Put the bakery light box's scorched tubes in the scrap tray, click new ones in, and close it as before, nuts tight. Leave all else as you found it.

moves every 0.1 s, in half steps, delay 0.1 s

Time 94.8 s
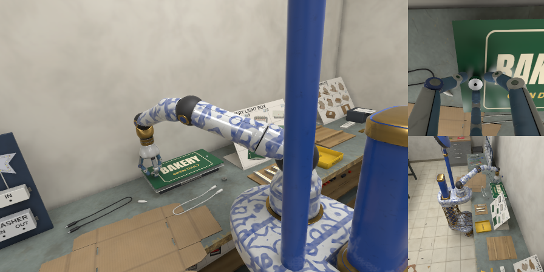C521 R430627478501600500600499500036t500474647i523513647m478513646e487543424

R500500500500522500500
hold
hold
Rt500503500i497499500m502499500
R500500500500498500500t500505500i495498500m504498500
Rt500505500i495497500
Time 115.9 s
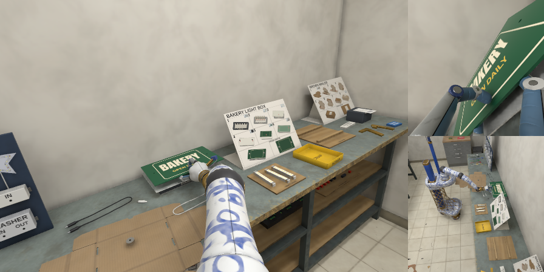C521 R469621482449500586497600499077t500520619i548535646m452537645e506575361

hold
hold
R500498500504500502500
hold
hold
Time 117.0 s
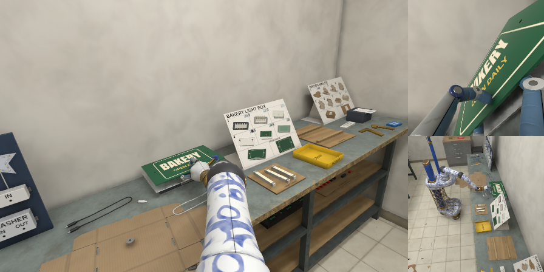C521 R473619479449499586497600499078t500520619i548536646m452538645e507571361

R568468434498500499500
R572468432498500499500
R576468429
R578472428498498499500
R578474428e535444471
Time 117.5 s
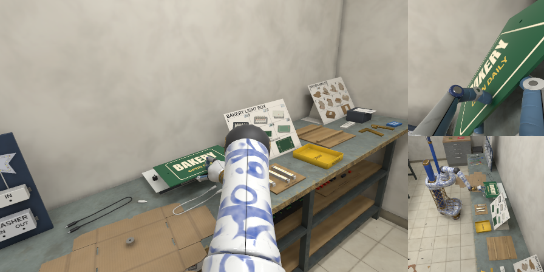C521 R490612462450502587498600497079t500521619i548536646m452538645e519547356

R580478429500500500500
R580484429498500499500
R584494434
R587504437500498500500
R591516446500498500500
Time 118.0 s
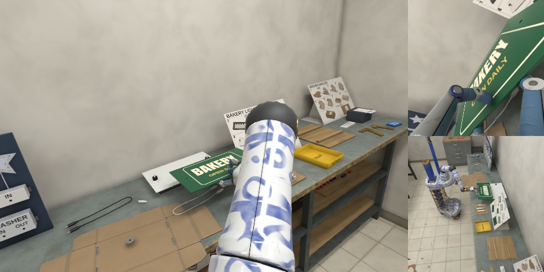C521 R515608441451506587500600493079t500521619i548536646m452538645e529534347

R596524455498500499500
R597530465
R601530471500500500500
R605526476498500499500
R606520479
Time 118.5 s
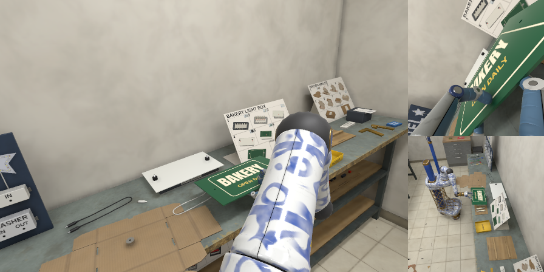C521 R542615431450508586501600491079t500521619i548536647m452538645e543540343

R603516479501502498500
R597510478501502498500
R587506480498502499500e532532487
R571502485
R538500493
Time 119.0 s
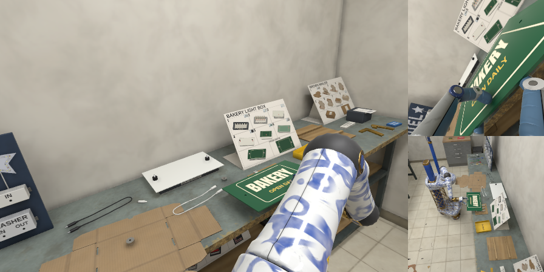C521 R566619426451511586503599489079t500521619i548536647m452538645e554550339

R513498496
hold
hold
hold
hold
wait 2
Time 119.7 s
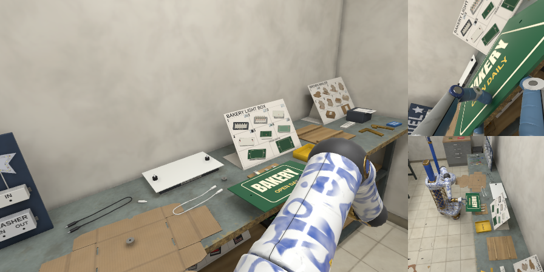C521 R571619425451511587503599489079t500521619i548536647m452538645e556552338

hold
hold
B501495500
R498498499 B502486500
R501500503 B504476500
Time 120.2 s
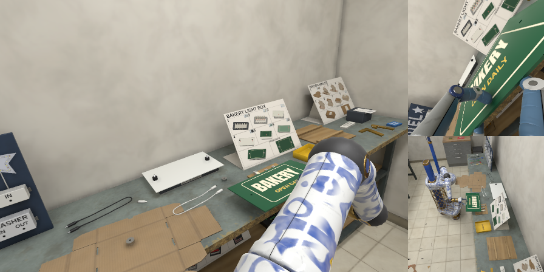C521 R572618426451511587503599489079t500521619i548536647m452538645e557552339

B506468500
B507461500
B507456500
B508452500
B509450500
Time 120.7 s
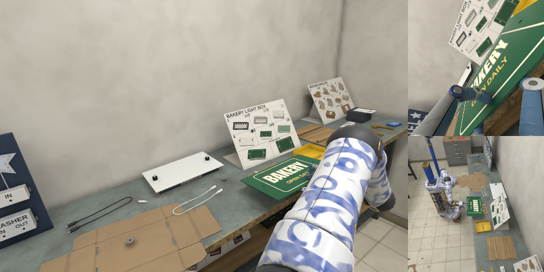C521 R586619438451511587503599489078t500521619i548536647m452538645e571552351

B509450500
B508453500
B507458500
B506465500
B505473500
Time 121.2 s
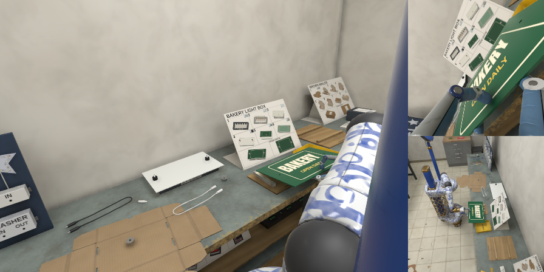C521 R606619455451511587503599489079t500521619i548536647m452538645e591552368

B503482500
B501492500
B501496500
B502492500
B503485500
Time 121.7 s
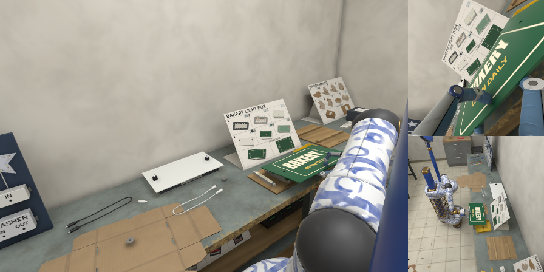C521 R612618460451511587503599489079t500521619i548536647m452538645e598552374

B505478500
B507473501
B508467501
B509462500
B510457500
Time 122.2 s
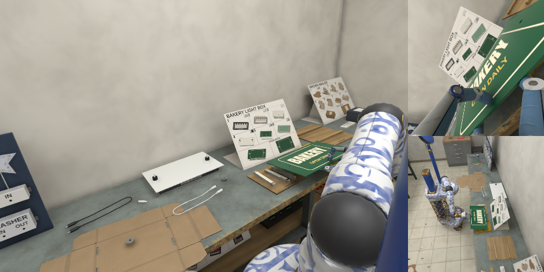C521 R621619470451511587503599489079t500521619i548536647m452539645e607552383

B511452501
B512449501
B513446501
B513444501
B513443501
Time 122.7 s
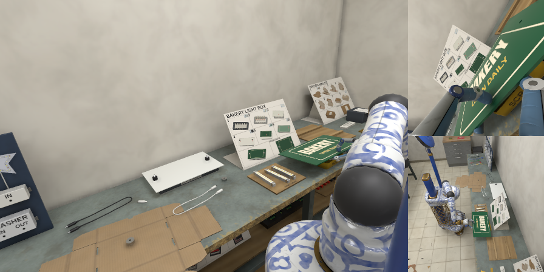C521 R643619491451511586503599489079t500521619i548536647m452538645e627552402

B514442500
B514442500
B513444501
B513446501
B512448501
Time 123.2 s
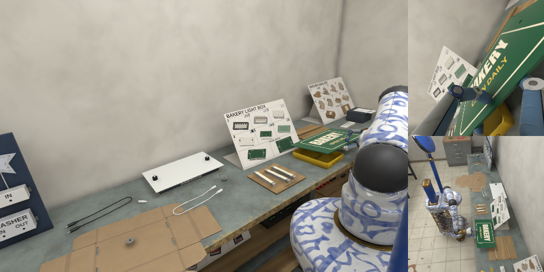C521 R666619514451511586503599489079t500521619i548536647m452538645e650552425

B511451501
B511455501
B510460500
B508465500
B506471500
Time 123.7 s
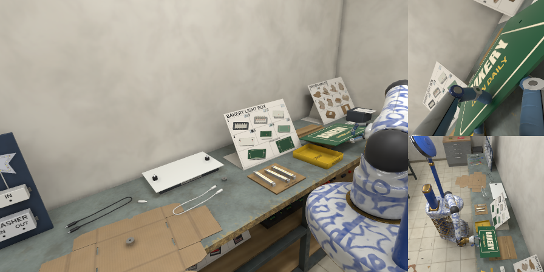C521 R684619532450511586503599489079t500521619i548536647m452538645e669552443

B505477500
B504483501
B503490501
hold
hold
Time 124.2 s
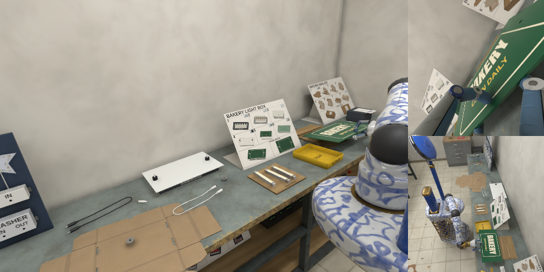C521 R691619539450511586503599489079t500521619i548536647m452538645e677552451

hold
hold
hold
hold
R491506516
R484516534
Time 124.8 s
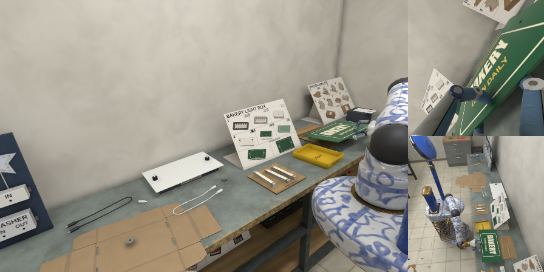C521 R691619539450511586503599489079t500521619i548536647m452538645e677552452

R477522547502502501500
R475524550
R475522546
R480518537500502500500
R490508519
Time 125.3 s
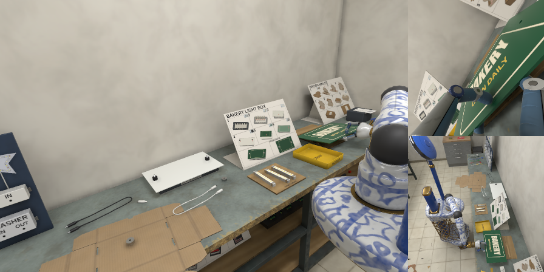C521 R685625550450511586503599489079t500521619i548536647m452539645e674560456

R497500505502502501500
R500498500
hold
hold
hold
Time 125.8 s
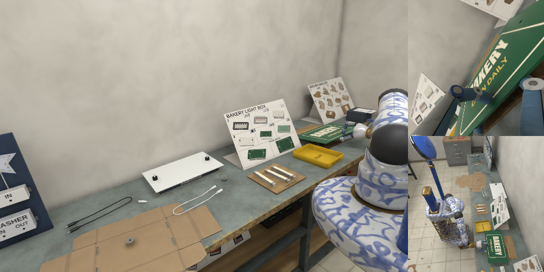C521 R683626553452511587503599489079t500522619i548537647m452539645e673562457

hold
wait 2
R503498499
hold
R500498500
hold
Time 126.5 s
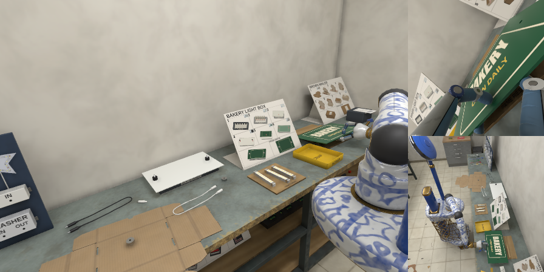C521 R684626553452511587503599489079t500521619i548536647m452539645e674562457

hold
R503504506
R506508514
R506512519
R506512519503502499500
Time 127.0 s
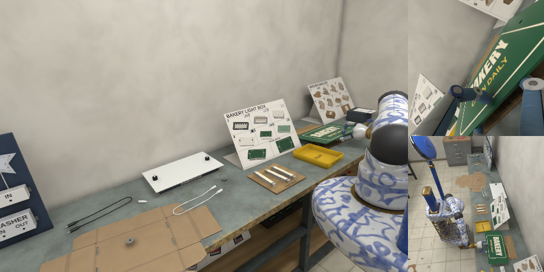C521 R684627554452511587503599489079t500521619i548536647m452539645e674565457

R505512512
R502514505
R501514503502500501500
R502512501500498500500
hold
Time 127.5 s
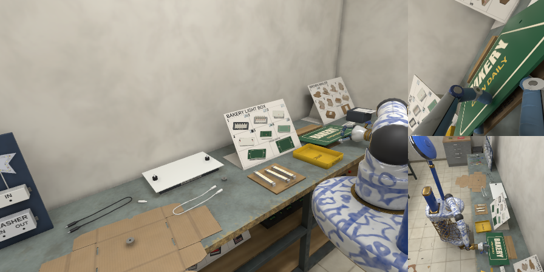C521 R685632558452511587503599489079t500521619i548536647m452538645e674572457

R500504500
hold
hold
hold
R500502500498498499500t500511482i499496500m502491501
Rt500500501i500499500m500499500
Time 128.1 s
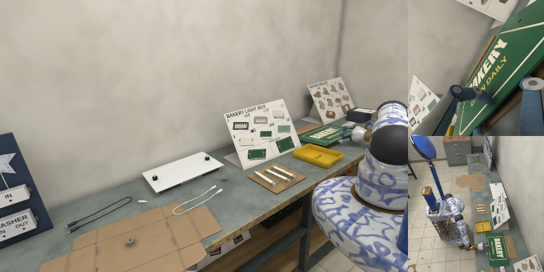C521 R685632558451511587503599489078t500520619i548536647m452537645e674573457

Rt500498501i501500500m499500500
R501502498500500500500t500498501i502499501m498500500
R502502496502500501500t500498499i503500500m497501500
R504500493505500503500t500496501i503500500m496501500
R506500492507500504500t500476516i509501500m491500501
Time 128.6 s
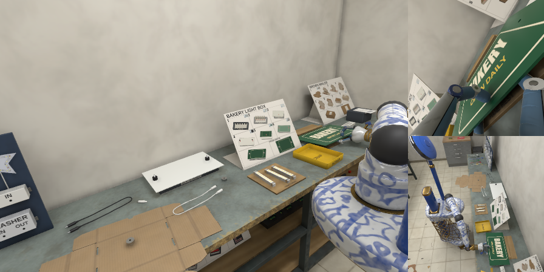C521 R686633558451510586503599490078t500518620i550537647m451538645e674574457

R507500490507500504500t500451524i514502500m487500501
R508498486505500503500t500448519i517504500m485502501
R510498481t500457509i513504500m487503500
R514498474t500466503
R518498467t500471501
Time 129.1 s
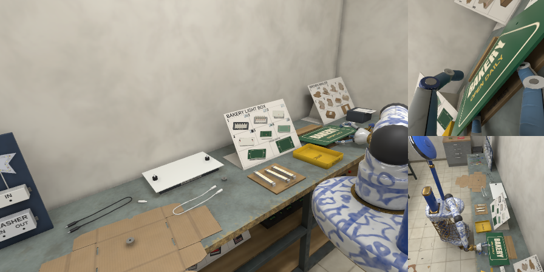C521 R688632554451505587500600495116t500461646i569541647m432541646e677575455

R522496464496500498500t500476500e509478496
R519494465t500480500
R518494467495500497500t500486499
R518496467495500497500
R513496480t500497500i500499500
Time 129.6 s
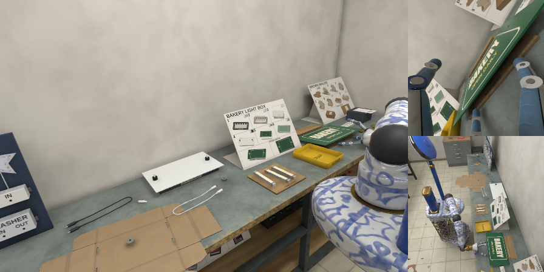C521 R693632545452508587502600492142t500421647i571542647m429542646e679569453

Rm500499500
hold
hold
R498476490t500503500i498499500m503498501
R499452486t500509500i493496500m508496501
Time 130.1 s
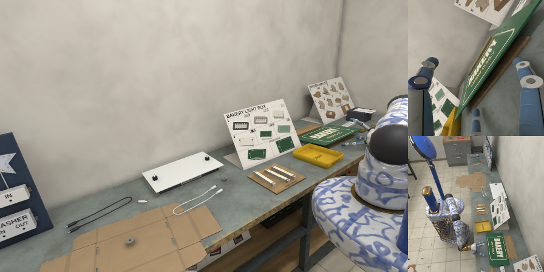C521 R695631542451509587503600491142t500418647i571541647m429541646e680567452

R499442497t500512499i490495499m511494500
R499446511t500510499i491495499m509495499
R499466511499498502500t500507500i491495499m509495499
Rt500506500i490494500m510494500
Rt500505500i489494500m511494500
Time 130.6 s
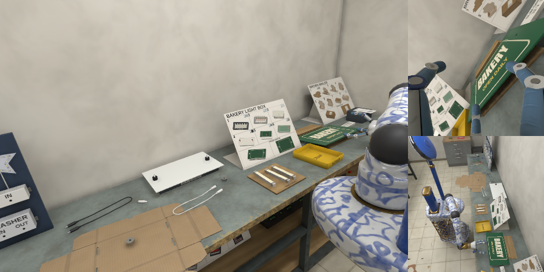C521 R695619542451509587502600491121t500431646i559534647m441534647e679556451

Rt500506500i489494500m511494500
Rt500507500i490494500m510494500
Rt500508500i490494500m510494500
Rt500509500i490494500m510494500 B502505500
Rt500509500i490494500m510494500 B506515500
